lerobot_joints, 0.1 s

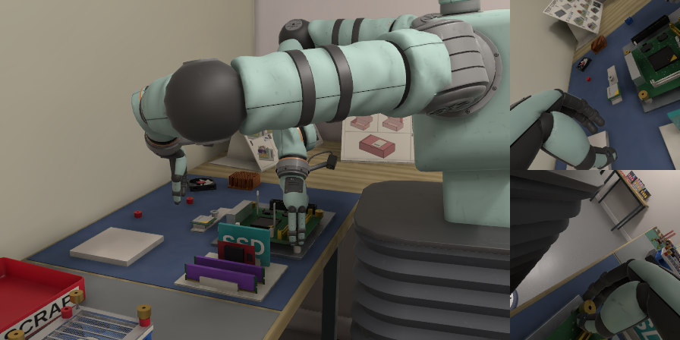R joints 95 36 -113 120 62 -21 27, 291 22 37, -1 0 -100, -17 99 0, 14, tips 13 24 105, 20 51 105, 5 50 106. L joints 76 59 -74 102 107 -52 -1, 497 100 130, 0 0 -100, -35 94 0, 28, tips 13 -19 105, 20 -60 106, 6 -59 105. Torso joints 255. Base. Camera 82 979 449, 28 -92 -27, -96 -29 0
{"right_j1.pos": 95.0, "right_j2.pos": 35.7, "right_j3.pos": -112.5, "right_j4.pos": 119.6, "right_j5.pos": 61.8, "right_j6.pos": -21.1, "right_j7.pos": 26.6, "right_grip.pos": 17, "right_thumb_x.pos": 12.6, "right_thumb_y.pos": 24.4, "right_thumb_z.pos": 104.6, "right_index_x.pos": 19.8, "right_index_y.pos": 51.1, "right_index_z.pos": 105.5, "right_middle_x.pos": 5.1, "right_middle_y.pos": 50.5, "right_middle_z.pos": 105.8, "left_j1.pos": 76.0, "left_j2.pos": 58.6, "left_j3.pos": -73.9, "left_j4.pos": 101.6, "left_j5.pos": 107.4, "left_j6.pos": -51.8, "left_j7.pos": -1.5, "left_grip.pos": 35, "left_thumb_x.pos": 12.8, "left_thumb_y.pos": -19.1, "left_thumb_z.pos": 104.7, "left_index_x.pos": 19.9, "left_index_y.pos": -59.6, "left_index_z.pos": 105.6, "left_middle_x.pos": 5.7, "left_middle_y.pos": -59.4, "left_middle_z.pos": 105.4, "t1.pos": 255.2, "forward.pos": 0.0, "left.pos": 0.0, "turn_left.pos": 0.0}

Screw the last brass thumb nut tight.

{"right_j1.pos": 95.0, "right_j2.pos": 35.6, "right_j3.pos": -112.5, "right_j4.pos": 119.5, "right_j5.pos": 61.8, "right_j6.pos": -21.1, "right_j7.pos": 26.6, "right_grip.pos": 0, "right_thumb_x.pos": 14.1, "right_thumb_y.pos": 38.4, "right_thumb_z.pos": 100.6, "right_index_x.pos": 18.8, "right_index_y.pos": 46.9, "right_index_z.pos": 103.5, "right_middle_x.pos": 5.1, "right_middle_y.pos": 45.3, "right_middle_z.pos": 102.7, "left_j1.pos": 76.0, "left_j2.pos": 58.6, "left_j3.pos": -73.9, "left_j4.pos": 101.6, "left_j5.pos": 107.4, "left_j6.pos": -51.8, "left_j7.pos": -1.5, "left_grip.pos": 35, "left_thumb_x.pos": 13.1, "left_thumb_y.pos": -18.4, "left_thumb_z.pos": 105.0, "left_index_x.pos": 19.6, "left_index_y.pos": -60.0, "left_index_z.pos": 105.9, "left_middle_x.pos": 5.6, "left_middle_y.pos": -59.5, "left_middle_z.pos": 105.3, "t1.pos": 255.2, "forward.pos": 0.1, "left.pos": 0.1, "turn_left.pos": 0.0}
